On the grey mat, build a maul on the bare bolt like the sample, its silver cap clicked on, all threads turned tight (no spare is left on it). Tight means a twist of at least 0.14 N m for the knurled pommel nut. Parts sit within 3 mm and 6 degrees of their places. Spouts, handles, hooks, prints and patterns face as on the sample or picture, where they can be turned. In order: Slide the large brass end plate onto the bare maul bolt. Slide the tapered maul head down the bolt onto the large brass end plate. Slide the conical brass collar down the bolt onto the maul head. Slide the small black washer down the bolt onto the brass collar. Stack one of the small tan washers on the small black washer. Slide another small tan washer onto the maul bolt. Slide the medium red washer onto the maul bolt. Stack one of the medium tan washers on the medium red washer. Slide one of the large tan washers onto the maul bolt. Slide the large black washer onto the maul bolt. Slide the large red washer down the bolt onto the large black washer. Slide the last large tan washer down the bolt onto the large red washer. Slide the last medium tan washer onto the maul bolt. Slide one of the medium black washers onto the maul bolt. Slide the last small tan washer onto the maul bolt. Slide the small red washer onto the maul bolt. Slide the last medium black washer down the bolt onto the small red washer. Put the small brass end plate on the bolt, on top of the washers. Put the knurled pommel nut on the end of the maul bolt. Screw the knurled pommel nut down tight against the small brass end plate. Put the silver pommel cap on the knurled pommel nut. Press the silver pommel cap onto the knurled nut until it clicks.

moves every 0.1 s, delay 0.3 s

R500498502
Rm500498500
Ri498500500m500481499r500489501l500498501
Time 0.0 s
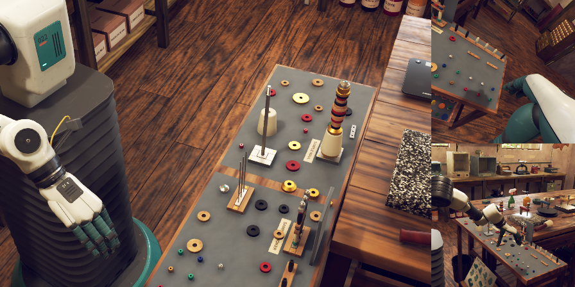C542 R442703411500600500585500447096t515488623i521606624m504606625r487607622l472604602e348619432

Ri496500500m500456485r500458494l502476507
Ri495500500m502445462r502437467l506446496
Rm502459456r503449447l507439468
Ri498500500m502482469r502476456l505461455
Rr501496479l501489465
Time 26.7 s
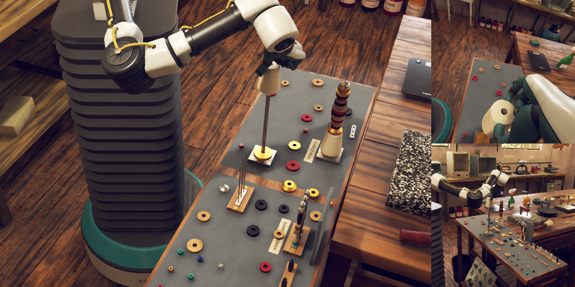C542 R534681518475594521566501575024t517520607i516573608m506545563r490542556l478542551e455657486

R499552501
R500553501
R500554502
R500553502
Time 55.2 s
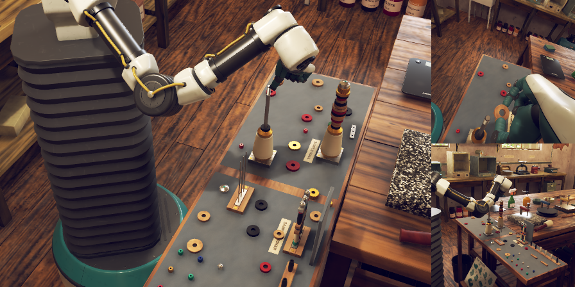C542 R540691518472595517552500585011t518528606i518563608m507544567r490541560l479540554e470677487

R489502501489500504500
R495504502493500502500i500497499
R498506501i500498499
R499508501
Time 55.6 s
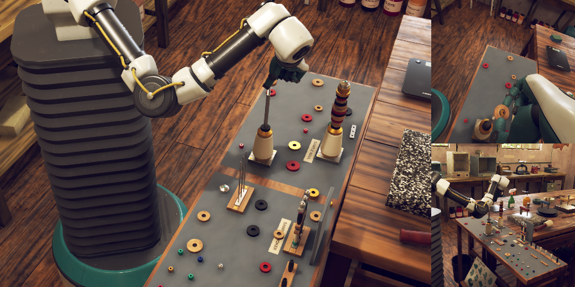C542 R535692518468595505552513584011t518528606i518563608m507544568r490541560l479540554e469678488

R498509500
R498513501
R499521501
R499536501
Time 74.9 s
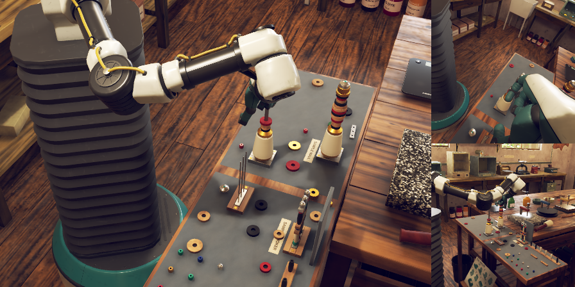C542 R518685482468595508524500597025t516519607i517575608m507543574r490540566l478539560e453654466

hold
hold
R499499501
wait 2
B501499503
B505497513
B512494528
R502500501 B518491542
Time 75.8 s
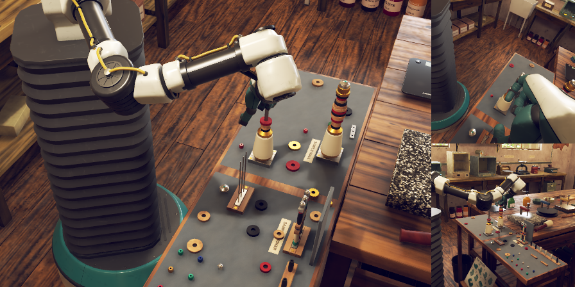C542 R518686481468594508524500597025t516519607i517575608m507543574r490540566l478539560e454655466

B522489554
B526488563
B529487569
B530486572
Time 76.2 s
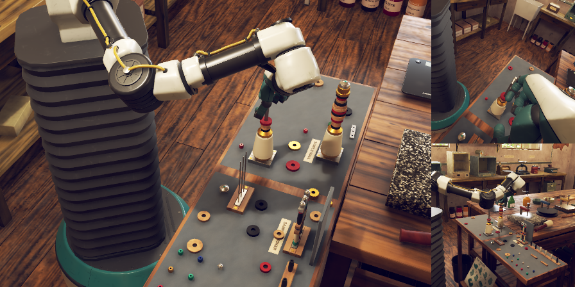C542 R529685488468595505516500599025t516519607i517575608m507543574r490540566l478539560e468655468

B529486572
B528487567
B525488560
B521490551
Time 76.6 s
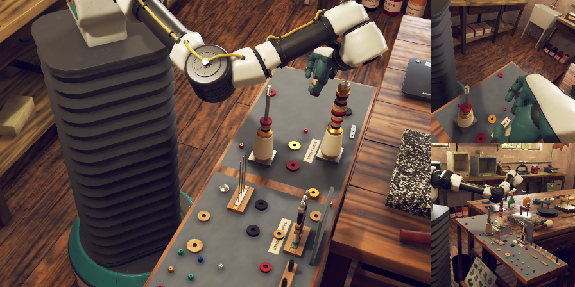C542 R560686512467594499496500600025t516519607i517575608m507543574r490540566l478539560e503655479

B516492540
B510495525
B504498511
hold
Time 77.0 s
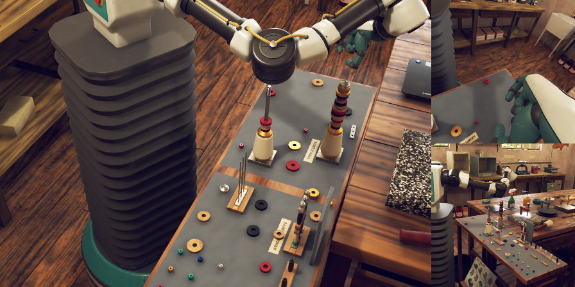C542 R584686539468594492477500597025t516519607i517575608m507543574r490540566l478539560e533655496

hold
R498499500
hold
hold
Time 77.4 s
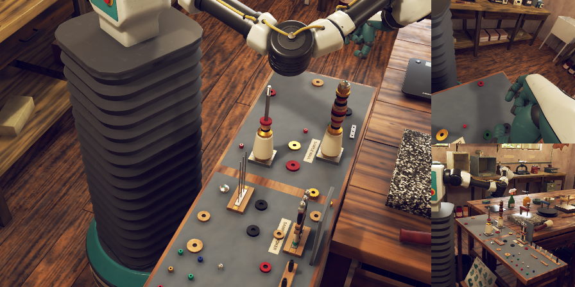C542 R588685547468594491472500596025t516519607i517575608m507543574r490540566l478539560e540654500

hold
hold
hold
hold
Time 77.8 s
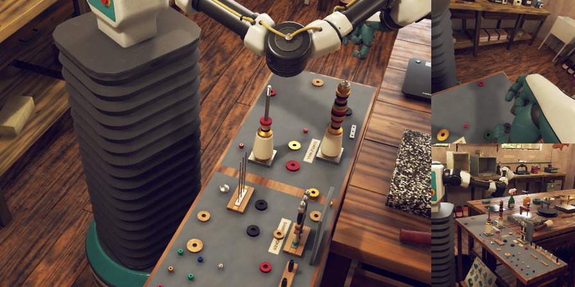C542 R588686546468594491473500596025t516519607i517575608m507543574r490540566l478539560e540655501

hold
R502501491500499498500
R506505480500498496500
R511510464499496494500
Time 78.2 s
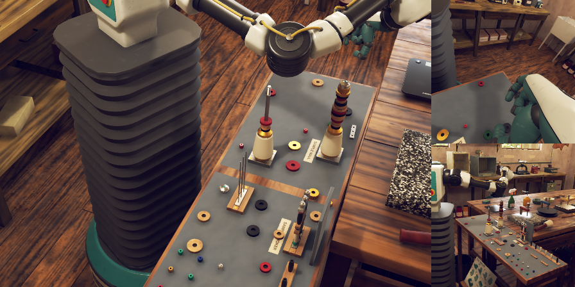C542 R588686546468594491473500596025t516519607i517575608m507543574r490540566l478539560e540655501

R514513453499495492500
R514516445499494491500
R512517443499492491500
R507519443498490491500
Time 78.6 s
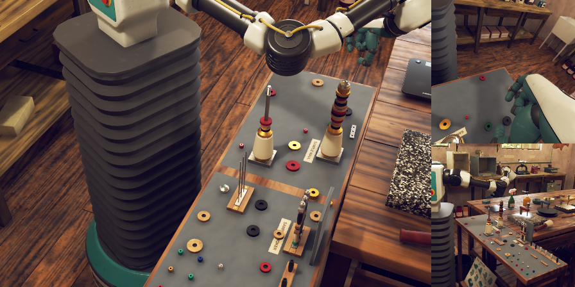C542 R591688538473596490470501595025t516519607i517575608m507543574r490540566l478539560e539652499

R501522447498487492500
R492526450497483495500
R483529455497479498500
R475532458496475501500
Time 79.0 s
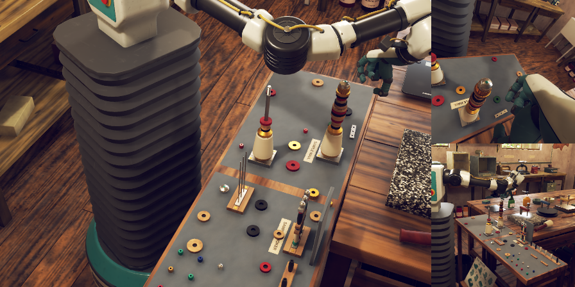C542 R597696516486598487461506592025t516519607i517575608m507543574r490540566l478539560e537649496

R469534460495473503500
R466537462495471505500
R464538463495469506500
R463539464496469507500
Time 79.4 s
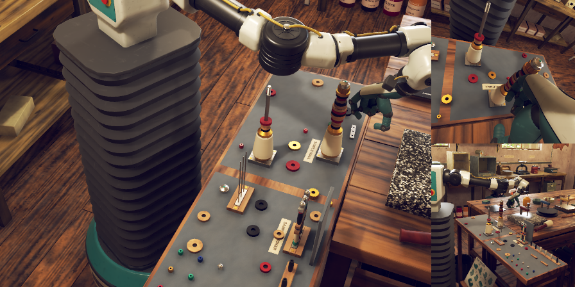C542 R592708495494598481437511577025t516519607i517575608m507543574r490540566l478539560e535648493

R463537464496470508500
R463539466496471508500
R465540468497473506500
R472538475498479504500
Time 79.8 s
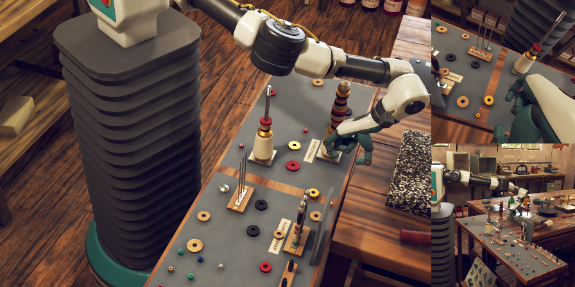C542 R579725479496596473411509544025t516519607i517575608m507543574r490540566l478539560e532646490

R481533484499486503500
R490524494499493501500
R496515500
R499505503
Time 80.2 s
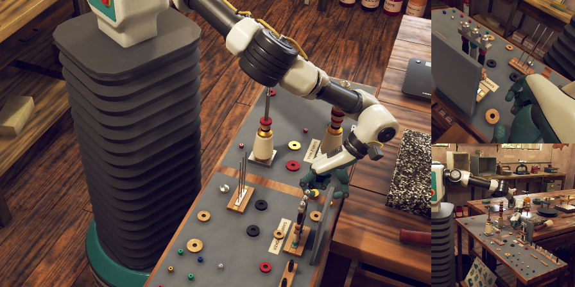C542 R567741465499595468400501508025t516519607i517575608m507543574r490540566l478539560e526653486

R499500503500500500500
hold
R498497501
hold
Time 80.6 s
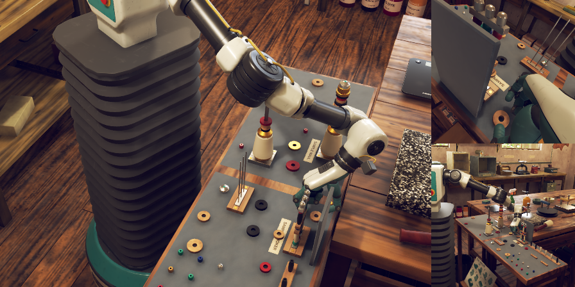C542 R564749463500595468400500502025t516519607i517575608m507543574r490540566l478539560e521665487

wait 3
R499496502
R499496503
hold
hold
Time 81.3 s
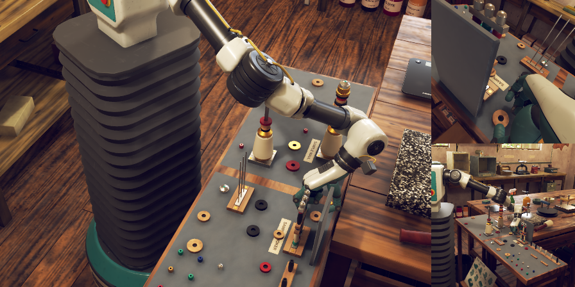C542 R565750464499595468400500502025t516519607i517575608m507543574r490540566l478539560e522665487

hold
R499505501
R500512501
R499515502
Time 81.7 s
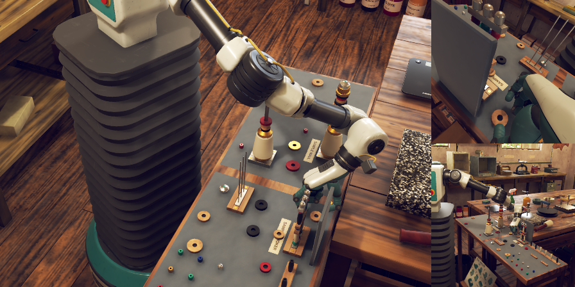C542 R565749464499595468400500502025t516519607i517575608m507543574r490540566l478539560e522664487

R499510502
R498506502
R498503502t501505500i501495500
hold
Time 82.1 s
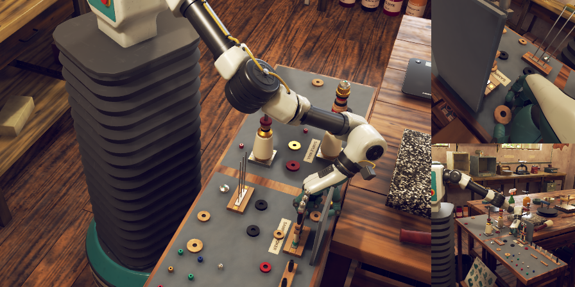C542 R565754464499595468400500502025t516519607i517575608m507543574r490540566l478539560e521672491

R499499502i500495500
Ri500495500
Ri500495500
R498499501t500502500i501495500
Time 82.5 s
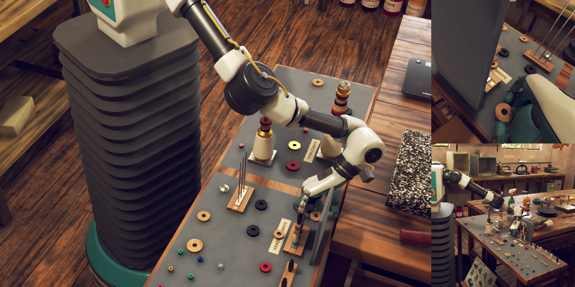C542 R565756464499595468400500502020t517522607i517571608m507543574r490540566l478539560e520676493

Rt499499499i500499499
Rt499502499i500498499m500500499r500500498l500500498
R498495501t499503499i500497498m500500497r500500497l501500497
R499488501t500505499i501496499
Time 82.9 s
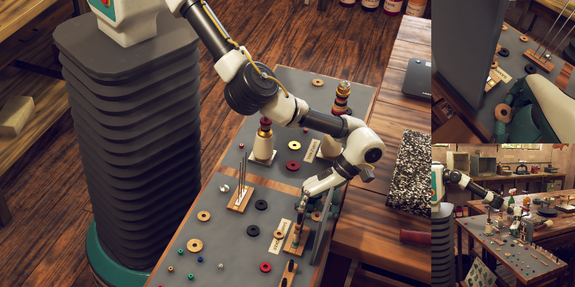C542 R565756464500595468400500502016t518524607i517566608m507543574r490540566l478539560e520676493

R500478502500501500500t500503499m500500497r500500497l501501497
R503467505500503499500t500501500i500497500m500500497r500500497
R509459513500509498500i500497499m500500497l500500498
R519453524501517496500r500501498l500500499
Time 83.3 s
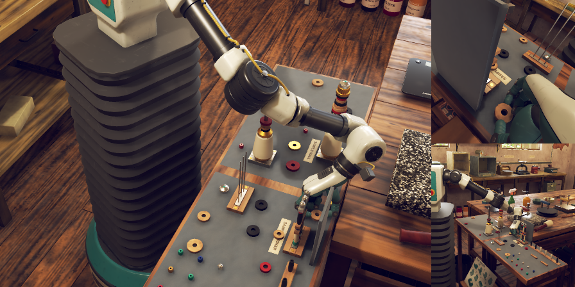C542 R565754464500595468400500502015t517525606i517567608m507543571r490540563l479539557e520674492

R527451533503525494500t501502499i501496499m500500498
R532452537504528493500i501496499l500501499
R533455539504530493500t500504498i501494498m500501498r500501499
R531457539504530493500m500501498r500501498l500501498
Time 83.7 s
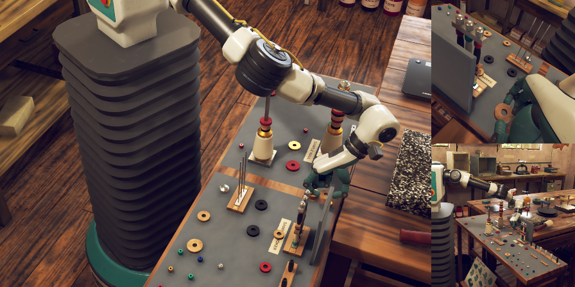C542 R571739470498595468402504518015t517525607i517567608m507544568r490540560l479540555e526657487

R529458540505529493500m500501498
R529457541504529493500m500500498r499501498
R526459542504528495500l500500499
R523461544504526497500
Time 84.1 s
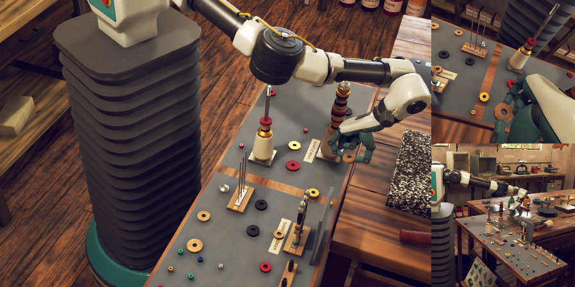C542 R583724484496596474415511552015t518525607i517567608m507544566r490542559l478541554e532653491

R515464547504522499500
R507468550502518502500
R497471553501515505500
R488474556502512507500
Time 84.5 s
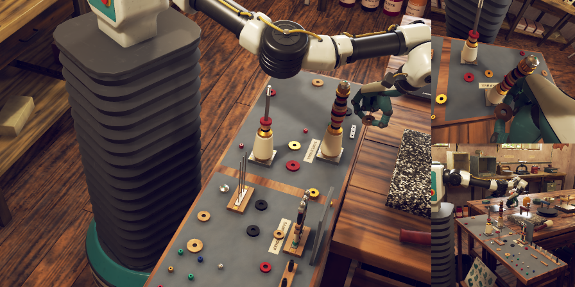C542 R596706503494598482446512583015t517525607i517567608m507544564r490542557l478541552e536651495

R481476557502509508500
R477478557501508508500
R475480556501507508500
R474481552502506508500
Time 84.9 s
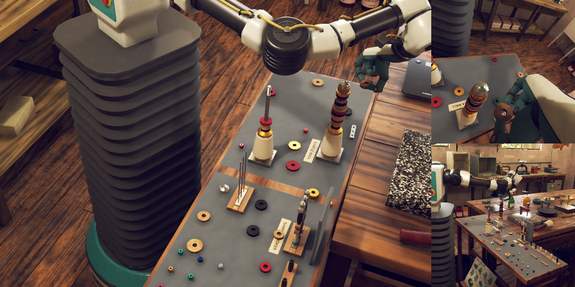C542 R594695525483598486462507592015t517525607i517567608m507544564r490542557l478541552e537649496

R477484543502505507500
R483488532501504505500
R489493519
R495497508501501501500t500502499i500495499
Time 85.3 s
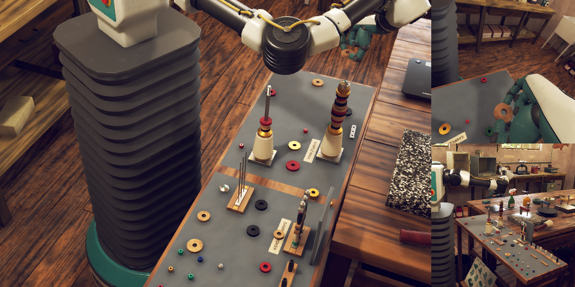C542 R585687547472595489470502595015t517525607i517567608m507544564r490542557l478541552e537649496

Ri500496499m500500502r500500501l501500501
Rm500500503r500499502l501499502
hold
Rm500500502r500500502
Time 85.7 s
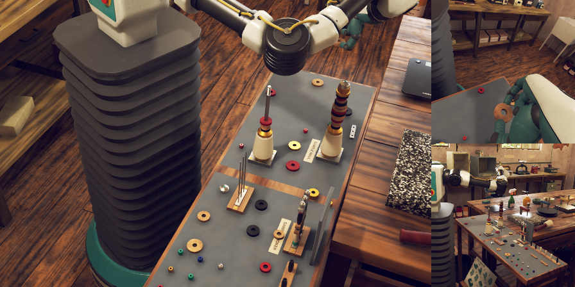C542 R581685553468594491473500596015t518525607i517567608m507544564r490542557l478541552e538651497

hold
R498499501
R499500501
R499500500
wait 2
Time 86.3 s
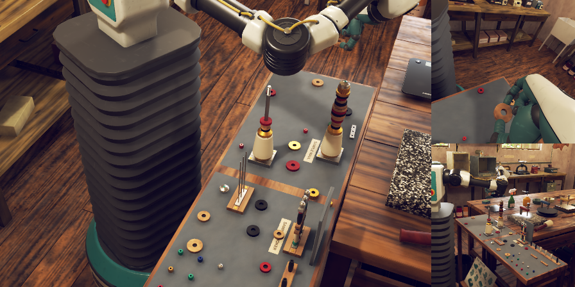C542 R581685553468594491473500596015t518525607i517567608m507544567r490542560l479540554e538650497

hold
B500501497
B500502487
B501505473
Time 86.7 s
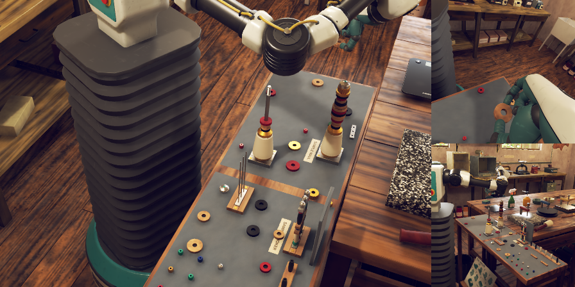C542 R581685553468594491473500596015t518525607i517567608m507544567r490542560l479540554e538650497

B501508460
B502510448
B502512438
R498498501 B502513432
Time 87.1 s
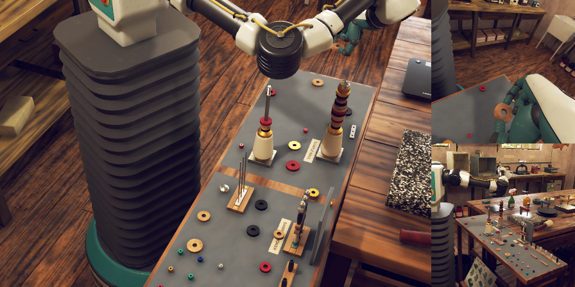C542 R579685547468594493478500598015t518525607i517567608m507544567r490542560l479540554e533650494

B502514428
B502514427
B502514430
B502513436
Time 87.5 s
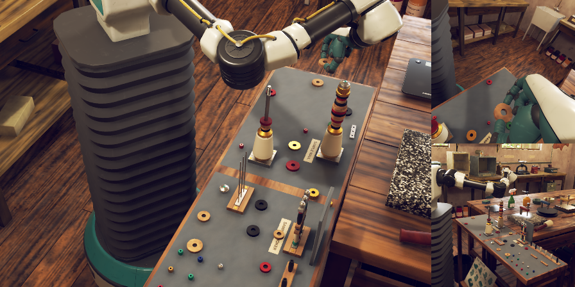C542 R569685529467594498494500600015t518525607i517567608m507544567r490542560l479540554e514650484

B502511442
B502509452
B501507464
B501504479
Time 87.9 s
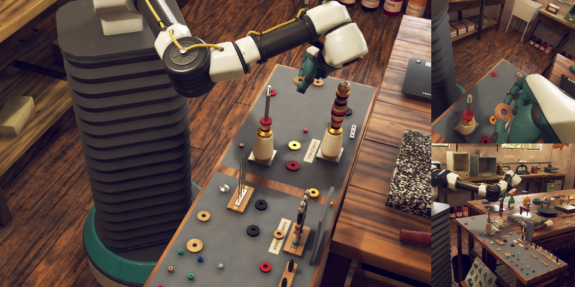C542 R549685508468594506518499598015t518525607i517567608m507544567r490542560l479540554e488650476

hold
hold
hold
hold
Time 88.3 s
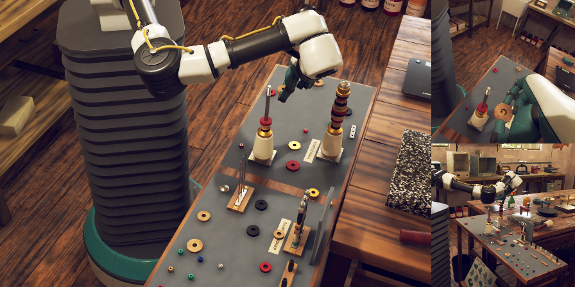C542 R540685500469594509527500596015t518525607i517567608m507544567r490542560l479540554e474650475

hold
hold
hold
hold
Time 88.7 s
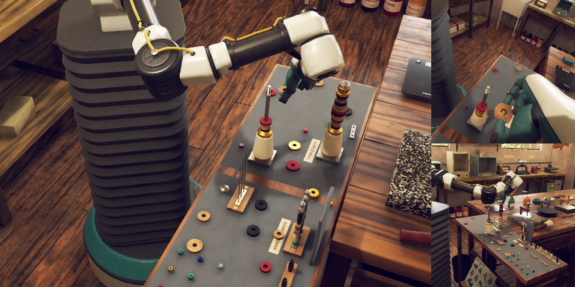C542 R541685500468594509527500596015t518525607i517567608m507544567r490542560l479540554e474651475

R499499502
R499501508500499500500
R499504516500498500500
R498509526500496500500
R497511532499496500500
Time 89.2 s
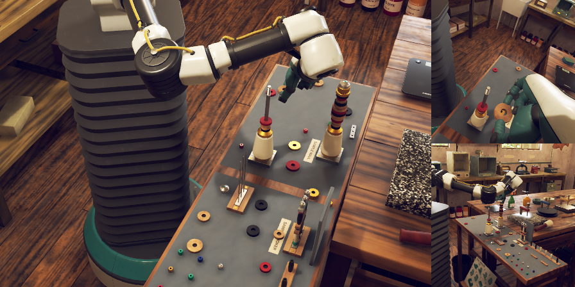C542 R541685500468594509527500596015t518525607i517567608m507544567r490542560l479540554e474650475

R497511529499496500500
R498507522500497500500
R499503512
hold
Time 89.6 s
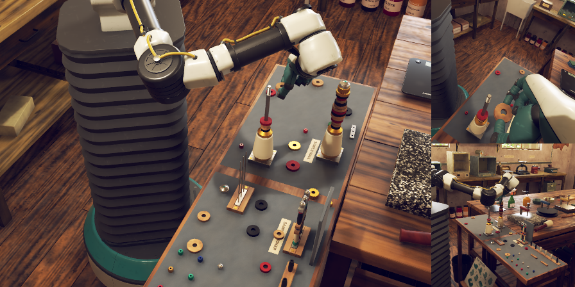C542 R540689509468594507523500597015t518525607i517567608m507544567r490542560l479540554e475655476

hold
hold
R493498505
R486499509
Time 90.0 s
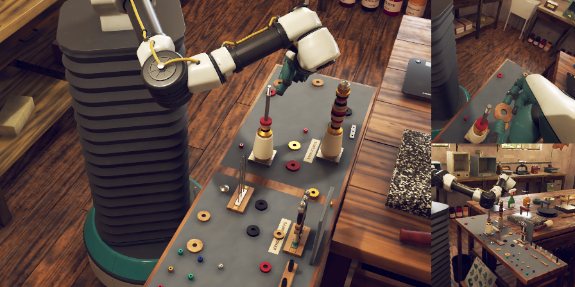C542 R540691515468594506520500598015t518525607i517567608m507544567r490542560l479540554e476660478

R484499509
R487501507
R492503505
R497505503
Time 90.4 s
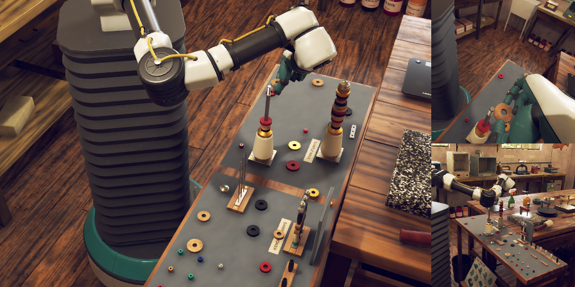C542 R538691516468594506520500598015t518525607i517567608m507544567r490542560l479540554e474655475

R500506502
R501507501
R500510501
R499515501
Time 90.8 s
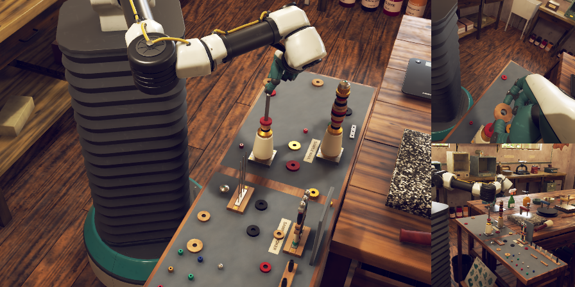C542 R534693518468594506520500598015t518525607i517567608m507544567r490542560l479540554e471646473

R499526501
R500538502
R500545502
R500545501
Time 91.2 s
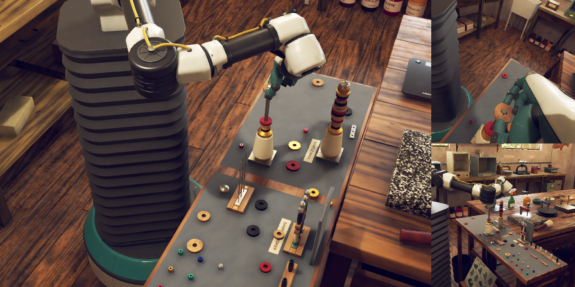C542 R534698518468594507520500598015t518525607i517567608m507544567r490542560l479540554e470650473

R500535501
R500523501t500501499l500500501
R500510501t500501500i500499500l500500501
Rt500499500i500501500l500500499
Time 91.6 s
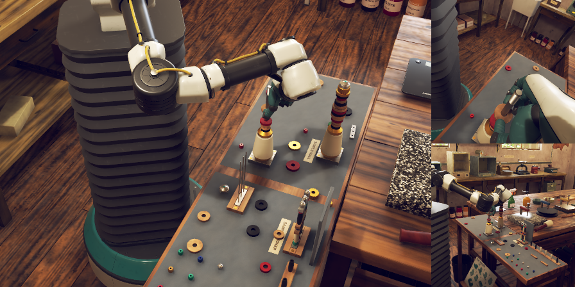C542 R534715518467594507520500598015t518525607i517566608m507544567r490542560l479540554e470666478

Rt499496500i500503500l500500499
Rt499494502i499505500
R500498501t498495500i499506499m500499503r500500502l500500502
Rt499499499i499504499m500499505
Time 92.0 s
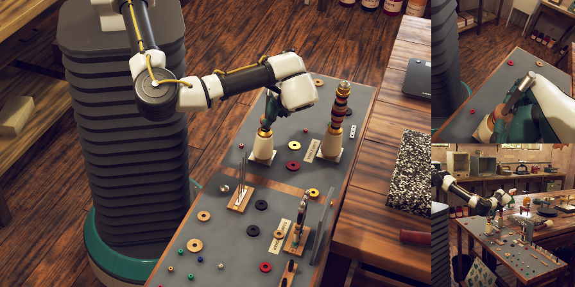C542 R534721518468594507520500598015t518525607i517567609m507544567r490542560l478540555e469672481

Ri500501499m500500505
Rr500500502l501500502
R501498501t500496501i500505500m500500502r500500502
R508496499i499505500r500500502
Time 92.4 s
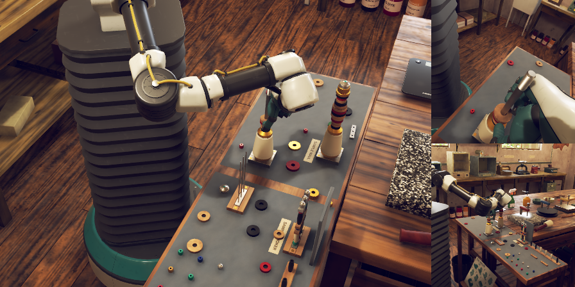C542 R534721518468594507520500598023t516520607i516573608m507543570r490542562l478540555e469672481

R518494499l500500502
R531493509499502498500r500499501
R540494525498504497500r500499501
R537499544497507495500l501499501
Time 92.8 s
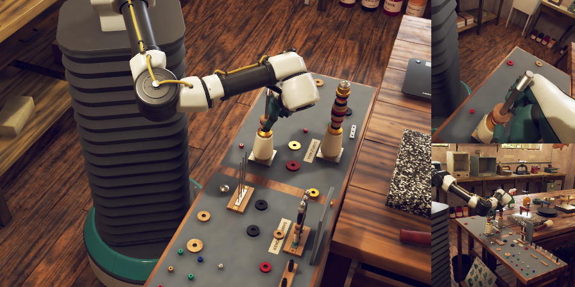C542 R535721517468594507520500598027t516518607i516577608m507543574r490542564l479540557e470673482

R530503559497510494500r500499501
R522507565498511493500
R520509566499511494500
R521512564501510496500
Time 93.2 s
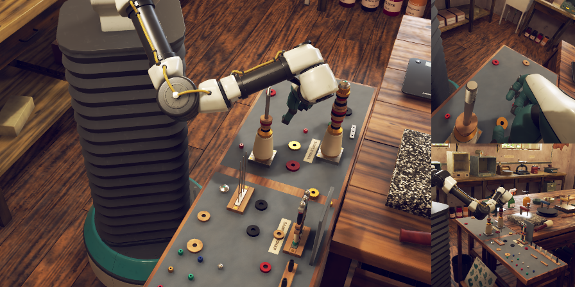C542 R548719523471595507524500597029t516517607i516578608m507543574r490541565l478540559e482686496

R523513563502509498500
R526515562502508501500
R527516561502507502500
R528517560502507503500
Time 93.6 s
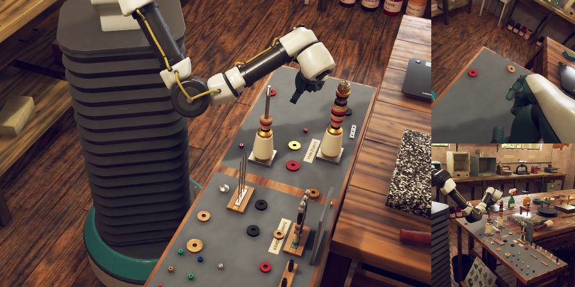C542 R559724552479597509540500592029t516517607i516578608m507543574r490540566l479539559e487701519

R528518561502507503500
R527519559501506503500
R526521557501505503500
R523525550500505502500
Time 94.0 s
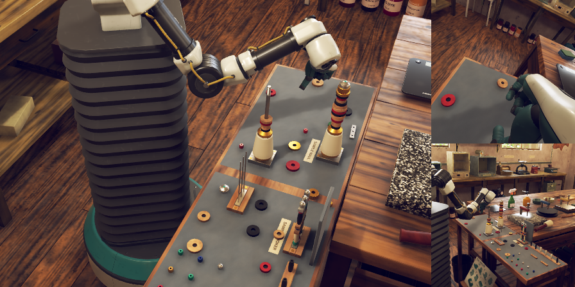C542 R570731577477596515549498587029t516517607i516578608m507543574r490540566l479539559e495704547

R518528540500505501500
R510527524
R504522509
R500513500
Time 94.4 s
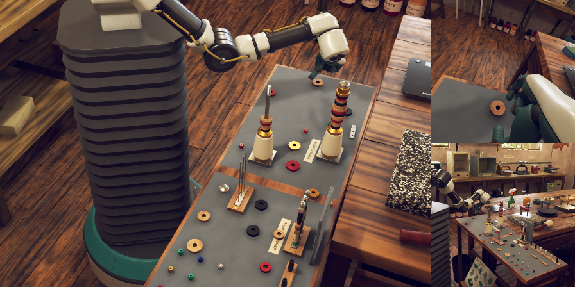C542 R580738598474595518555499583029t516517607i516578608m507543574r490540566l479539559e504696566

hold
hold
R499499500
hold
